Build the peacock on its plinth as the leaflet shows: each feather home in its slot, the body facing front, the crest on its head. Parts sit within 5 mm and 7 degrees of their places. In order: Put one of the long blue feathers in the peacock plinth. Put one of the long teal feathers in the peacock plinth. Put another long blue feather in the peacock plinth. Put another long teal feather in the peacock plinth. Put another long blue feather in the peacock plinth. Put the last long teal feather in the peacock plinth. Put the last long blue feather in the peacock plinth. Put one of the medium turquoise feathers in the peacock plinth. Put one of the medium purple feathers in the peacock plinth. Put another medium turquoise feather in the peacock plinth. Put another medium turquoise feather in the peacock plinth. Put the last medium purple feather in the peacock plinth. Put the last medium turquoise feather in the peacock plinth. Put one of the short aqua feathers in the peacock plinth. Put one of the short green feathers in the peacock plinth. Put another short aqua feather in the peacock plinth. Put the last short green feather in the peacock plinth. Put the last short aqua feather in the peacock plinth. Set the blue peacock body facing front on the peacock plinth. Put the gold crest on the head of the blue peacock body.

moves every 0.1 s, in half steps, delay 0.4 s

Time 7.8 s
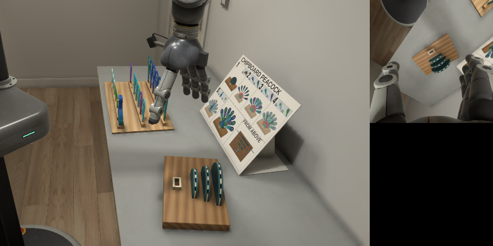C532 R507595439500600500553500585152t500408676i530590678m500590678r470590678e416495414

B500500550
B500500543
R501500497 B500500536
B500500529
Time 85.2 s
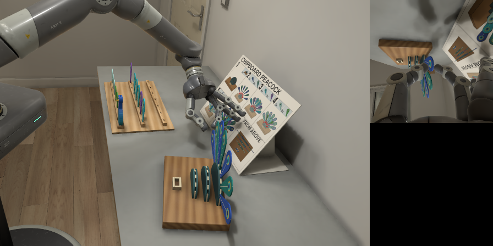C532 R534638482531565431595485528013t500481676i530619662m500517678r470618662e442540482

R434484533534498514500
R434484530534496514500i500501500
R433486531534496514500
R431486532535498511500
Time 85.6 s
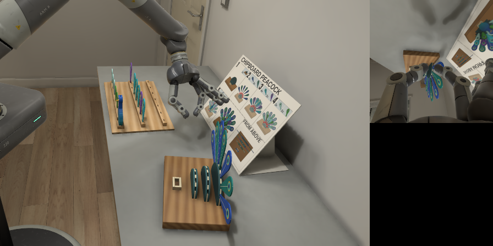C532 R518634493528581449595485528013t500480676i530624657m500517678r470624658e434522473

R429486533535498511500
R426488535534498514500
R424492536532498513500
R432498534525498509500
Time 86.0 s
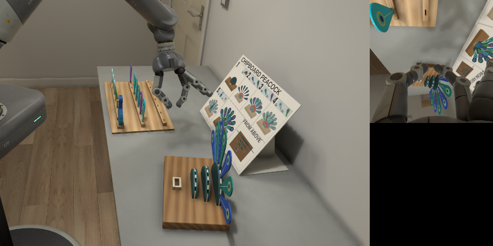C532 R503631501522594473595486528013t500480676i530626656m500517678r470624657e428510461

R442506528518498509500
R462514518512498505500
R483518507506500503500
R494512501
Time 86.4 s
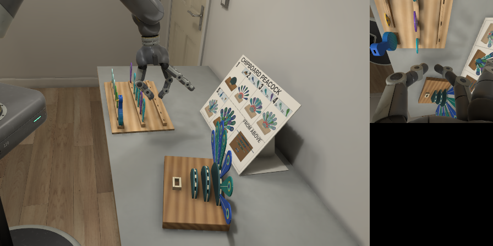C532 R486629509515599496595487527013t500480676i530625657m500517678r470624657e422502451

hold
R498500501
hold
R500502500
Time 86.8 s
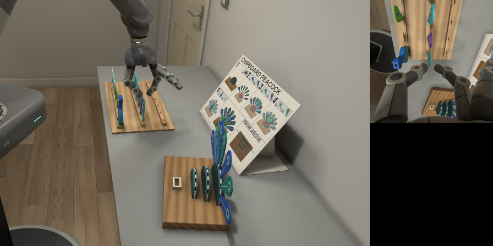C532 R479632513512599503596488527013t500480676i530625657m500517678r470624657e421502450

R504514503
R506526503499500503500
R504532503
R503530501t500504500m500495499
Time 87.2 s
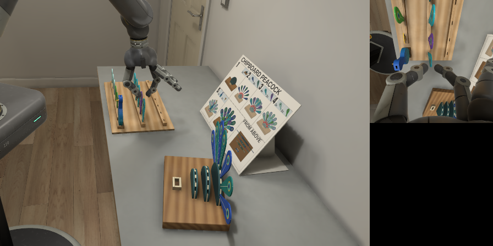C532 R479632513512599503596488526013t500480676i530625657m500517678r470624657e421502450

R500518500m500494499
R500508500t500504500m500494500
R499504498t500504500m500496500
Rt500504500m500496500
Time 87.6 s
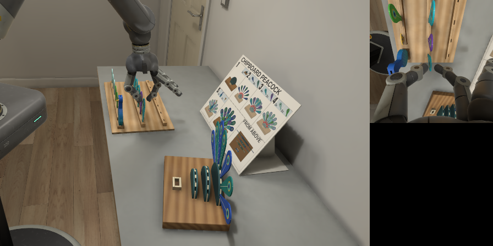C532 R479639513510599503596489527013t500481676i530625657m500517678r470624657e425505453

Rt500504500m500495500
R502496499t500504500
R502482499t500502499i500499501m500495498r500499501
R502468499t500506497i500496504m500490495r500494505
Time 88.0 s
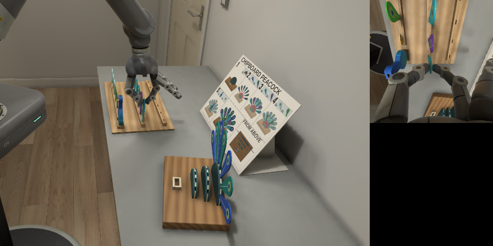C532 R479640513510599503596489527003t500485676i530625657m500511678r470624657e426505454

R504452491501500502500t500509495i500492507m500486492r500493506
R512440480503500501500i500491507m500487493r500493506
R522428461509502500500t500509496i500492507m500486493r500492506
R530422446512504501500i500492506m500486494r500492506
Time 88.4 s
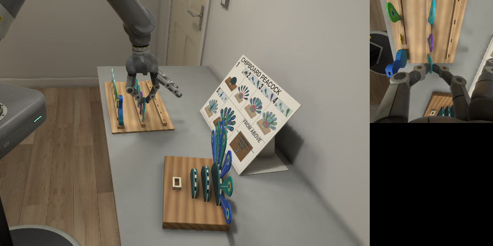C532 R480636513510599503596489526000t500486676i530624658m500509678r470623658e424504452

R535424434514504501500i500492505r500492506
R536432427516506501500i500492505r500492505
R536436422518506500500i500493504r500492505
R536440418519506501500i500492504r500495503
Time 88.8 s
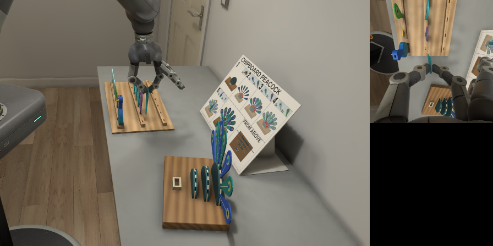C532 R484621505511599509596487524000t500487675i530614666m500508677r470614666e418498442

R539448414519506501500i500493504r500495503
R539454412521506500500i500493503r500495502
R539460407522506500500i500494503r500496502
R537466404522508500500
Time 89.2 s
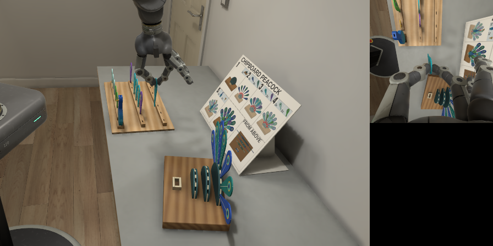C532 R492606489512597522597484519000t500487675i530604672m500508677r470605672e409493430

R536476402523508501500i500497501r500496502
R537482399523506501500
R537490399524506499500
R536498397524508499500
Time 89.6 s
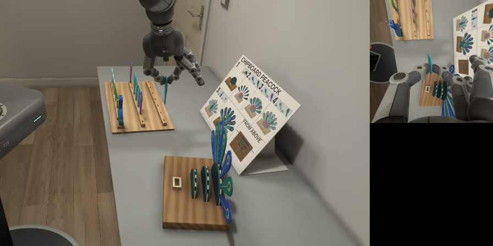C532 R500598471513593535598482512000t500487675i530597675m500508677r470600674e405491424

R535506396523508501500
R535514398525508500500r500498500
R534524401524508499500
R532532402522508500500
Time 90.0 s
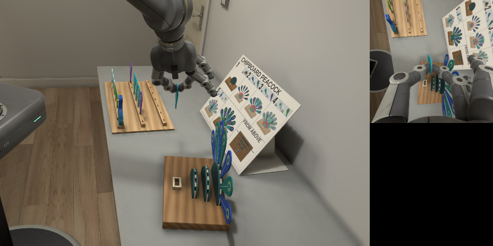C532 R509594446516584552598480502000t500487675i530595676m500508677r470597676e409493416

R530540403522508500500
R530548407522508500500
R527556414522506500500
R527562418521506500500
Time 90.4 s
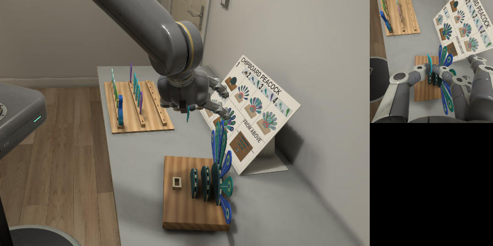C532 R516598424520573566598480493000t500487675i530595676m500508677r470595676e421498404

R526570421518506500500
R523576427517506498500
R521580437515506499500
R520582444513506500500
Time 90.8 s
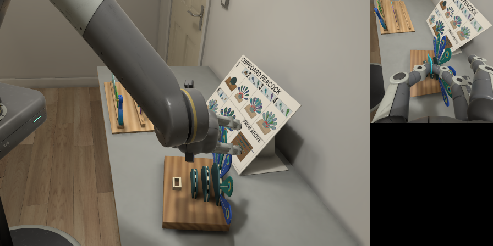C532 R523610405523561576597482485000t500487675i530595676m500508677r470595676e435511388

R518576457511506499500
R514566470508504498500
R510548488504504500500
R506532499
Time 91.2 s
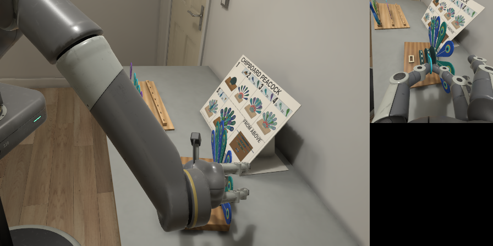C532 R528627390526551582597484479000t500487675i530595676m500508677r470595676e444529372

R503516501
hold
hold
hold
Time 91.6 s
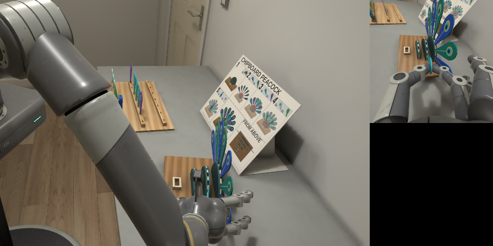C532 R530638386528547584596485477000t500487675i530595676m500508677r470595676e448539366

hold
R500500504
R498502510
R499504512
R499504512
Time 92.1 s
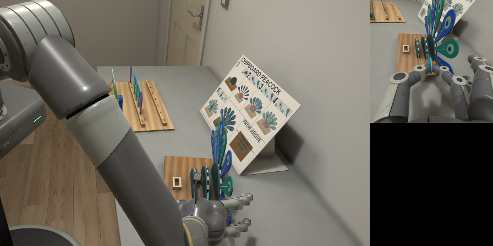C532 R530639386528548583596485476000t500487675i530595676m500508677r470595676e448540366

R498504510
R498504510
R500504509
R500504509
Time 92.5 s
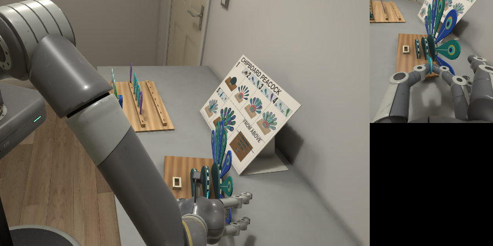C532 R530640388528548583596485476000t500487675i530595676m500508677r470595676e448540367

R501504506501502497500
R504502503500506496500
R505502502500510496500
R509500504500516491500
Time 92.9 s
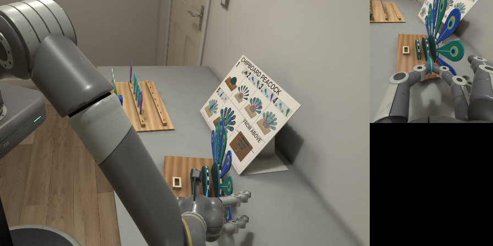C532 R530641390528548583596485476000t500487675i530595676m500508677r470595676e449540367

R507502505501518488500
R505502506501520488500
R505504506501520488500
R506504508500514491500
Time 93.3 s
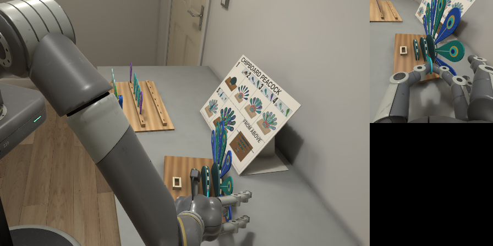C532 R531642391534546582594481471000t500487675i530595676m500508678r470595676e447538367

R506506508500510496500
R504506507501508497500
R503504510501506497500
R504502507
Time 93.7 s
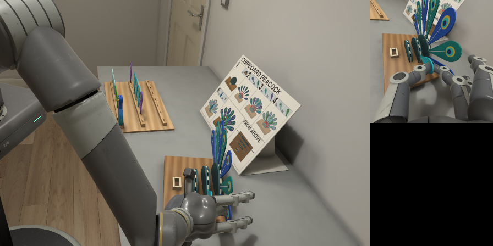C532 R533642392549542576587474458000t500488675i530595676m500509678r470595676e444535366

hold
Rt500507498m500483492
hold
Rm500485493
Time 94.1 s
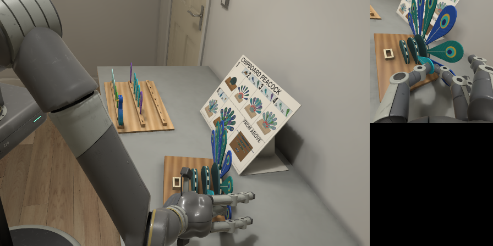C532 R534643394554541574584472454000t500488675i530595676m500510679r470595676e444535366

R500500500t500503499m500493497
R498500501t500500499m500501500
Rt500498500m500502500
R498500501t500497500m500502500
R497500499t500495500m500503499
R497500499t500494501i500511494m500505499r500511495
R497494490t500494501i500520489m500504499r500517491e500496504
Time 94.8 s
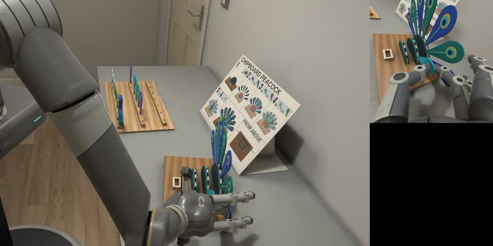C532 R534643394554541574584472454001t500487675i530595676m500512679r470595676e444535366

R497486481t500498501r500521488
R492470484497498499500i500515490m500500499r500518488
R484450495496498500500i500512491r500513490
R477432521492496502500i500510492r500508493
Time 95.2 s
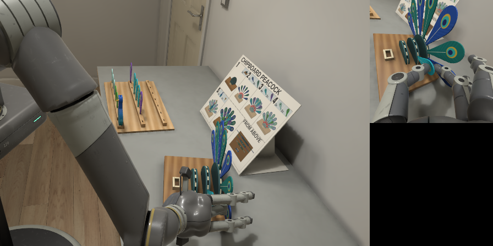C532 R534643394554541574584472454010t500483675i530599674m500516679r470600674e444534366

R473418543488494504500t500499500m500501500r500505496
R469414561487494505500
R467418570484492504500
R466426577482490505500i500501499
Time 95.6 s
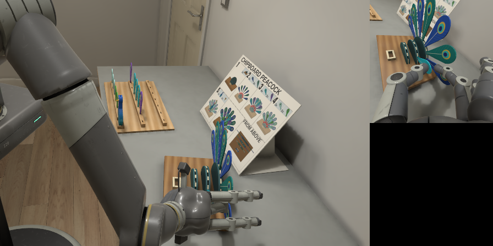C532 R531635392553543573584471455012t500481676i530620661m500516678r470621660e439525371

R466434581480490506500
R464442587480490506500
R462448590480490506500
R461454593479490507500
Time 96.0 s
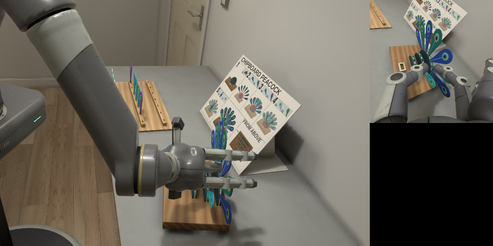C532 R524617405549552570587469463014t500480676i530624658m500517678r470625657e427506388

R461460597476488506500
R462468599476488506500
R463476601476490506500
R461482602476490506500
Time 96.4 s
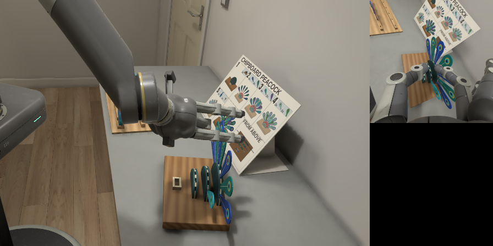C532 R515605425542565564591468473014t500480676i530624657m500517678r470624657e413495406

R459488603476488506500
R461494602476488506500
R462500604475490509500
R460508605475490509500
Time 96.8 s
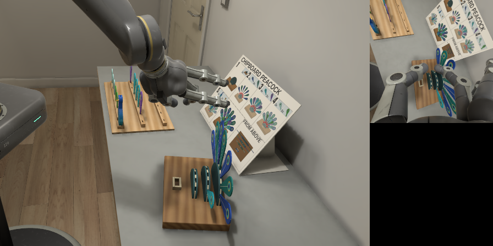C532 R507599447534577553594468487014t500480676i530625657m500517678r470624657e399490418

R462514604476490506500
R461520602478490505500
R462526599478490505500
R462534599478490505500
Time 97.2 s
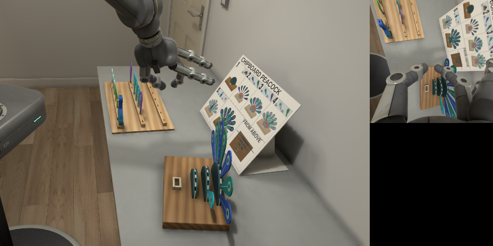C532 R498598470526588540596472500014t500480676i530625657m500517678r470624657e396490423

R463540596480492506500
R465546593480492506500
R465552588481492503500
R466560586483494502500
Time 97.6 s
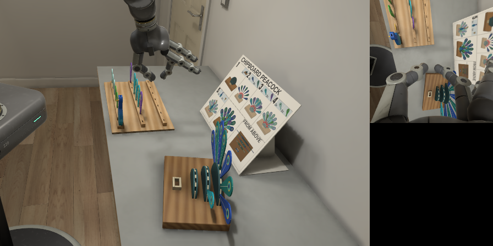C532 R489603492519595525596477513014t500480676i530625657m500517678r470624657e404492428

R468564580486494503500
R475564568488494504500
R480560551492496502500
R485548533496498500500
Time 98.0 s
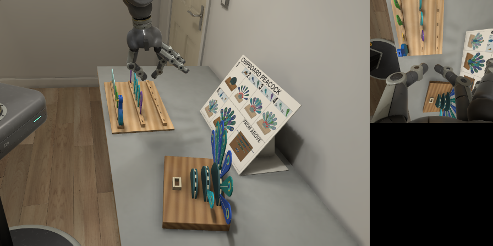C532 R481615512515598512596483521014t500480676i530625657m500517678r470624657e418498440

R491534518497498499500
R497520506
hold
hold
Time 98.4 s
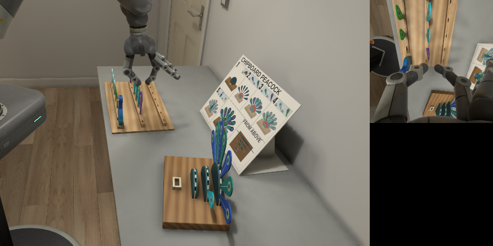C532 R476628526512599503596488526014t500480676i530625657m500517678r470624657e427506453

hold
R503512501
R505526502501500502500
R504532500499500503500
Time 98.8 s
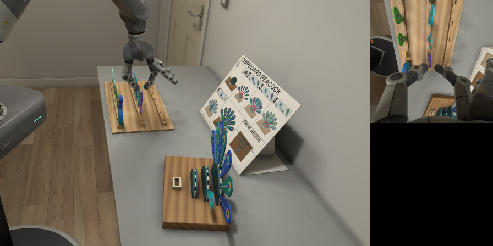C532 R475632527512599503596488527014t500480676i530625657m500517678r470624657e427507454

R502530499499500503500t500504500m500497500
R499518498t500505500m500496500
R499508498
Rt500505500m500496500
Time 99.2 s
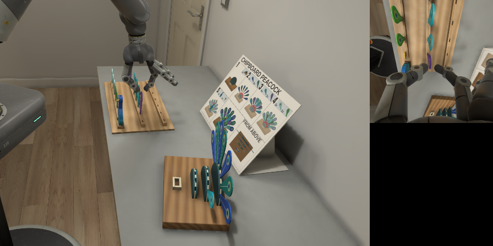C532 R475635528511599503596488527014t500480676i530625657m500517678r470624657e429508455

R498502501t500505500m500496500
Rt500505500m500496500
R500496500t500505500m500496500
R500482500t500501499m500498499
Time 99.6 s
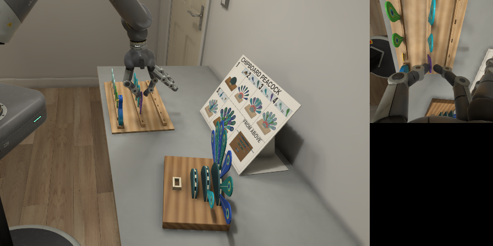C532 R476640527510599503596489527006t500484676i530625657m500514678r470624657e431510457

R501468497t500504497i500496503m500492496r500498502
R504458486t500507496i500493506m500487493r500494505
R510452472503502501500t500509496i500492506m500486494r500491508
R518448448506502499500i500492506r500491507
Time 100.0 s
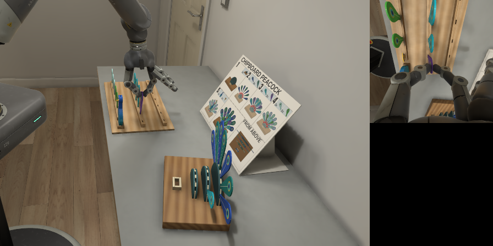C532 R476639527510599503596489527000t500488676i530625657m500512679r470624657e431510456

R525444428508502498500i500492506m500488495r500492506
R529444417509504500500t500508497i500492505r500492506
R532446415509506500500i500492505r500492505
R534450414511506499500i500492505r500493505
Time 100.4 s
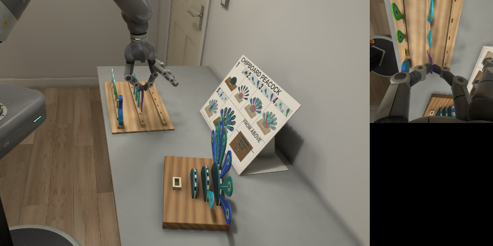C532 R477631524510599503596489526000t500489675i530619662m500510677r470619662e428506452

R532452411513506500500i500492504r500496502
R536454409513506500500i500493504r500496502
R538456410512506498500i500493504r500499500
R538460410513508500500r500496502
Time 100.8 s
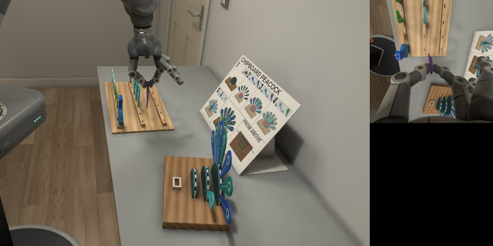C532 R484617505513599511596485522000t500489675i530608669m500510677r470608670e416496434

R537464406515508499500i500495503r500495502
R538468405517506498500i500495502r500495503
R541472406515506499500r500495502
R542478403515508499500i500498501r500496502
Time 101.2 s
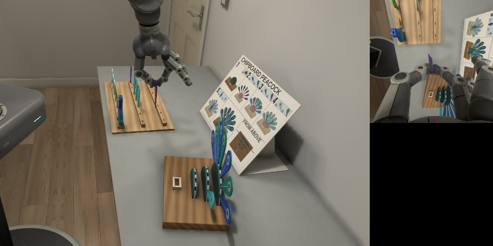C532 R492607485515597521597482516000t500489675i530600673m500510677r470604672e407492425

R542484403516508496500
R543490401516508496500r500497501
R543498401515508499500
R544510402515508499500
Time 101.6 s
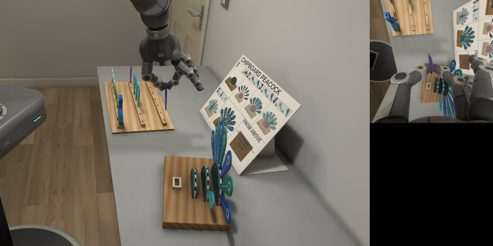C532 R500600465517593532597479508000t500489675i530594676m500510677r470598675e403491420

R543516405514506497500
R539526407514506497500
R539534407514508497500
R538542410512506498500
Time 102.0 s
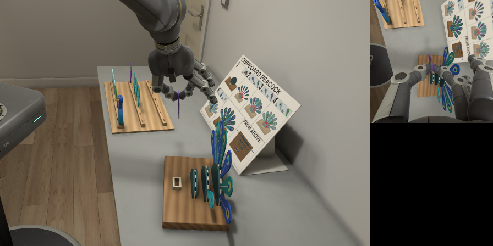C532 R510598443522588542597477499000t500489675i530595676m500510677r470594676e408493413

R538548412512506498500
R534556419511506499500
R532560424508506498500
R527558440508504498500
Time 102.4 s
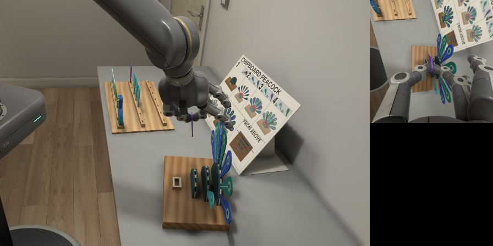C532 R519605422525583550597475492000t500489675i530595676m500510677r470594676e420498401

R521552455505504497500
R515540472
R509526486502502499500
R503514496
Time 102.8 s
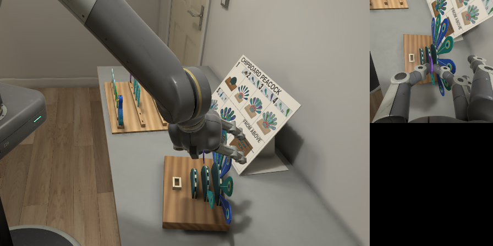C532 R527617405528578556596476487000t500489675i530595676m500510677r470594676e431508388

hold
R500498500497500499500
hold
hold
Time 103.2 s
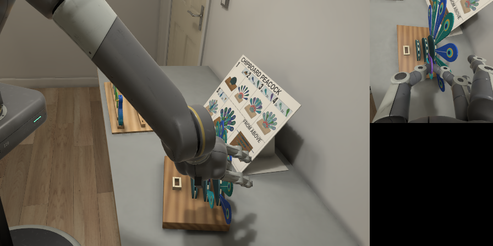C532 R530625399529576558596475485000t500489675i530595676m500510677r470594676e434513383

R499504503
R497506506498500501500
R497508508
R499508507
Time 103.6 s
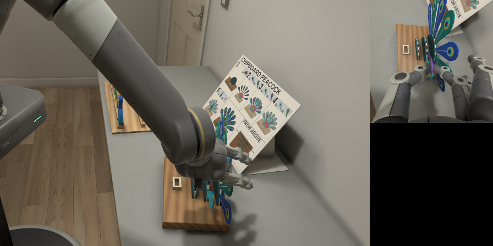C532 R530625399529577557596475485000t500489675i530595676m500510677r470594676e434513384

R499510507501500502500
R499508507
R499508507
R500506504
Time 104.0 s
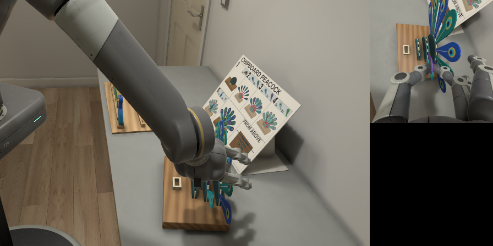C532 R529626401529577556596475485000t500489675i530595676m500510677r470594676e435513384

R502504504500502496500
R505502502501504493500
R507500501501508488500
R508502503501512484500
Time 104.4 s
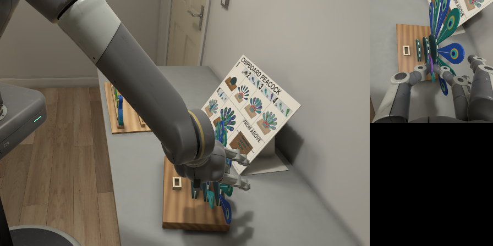C532 R529628402528577557596476485000t500489675i530595676m500510677r470594676e436513384

R507504505501514481500
R507506505501514481500
R506506503501512484500
R506506503501508488500
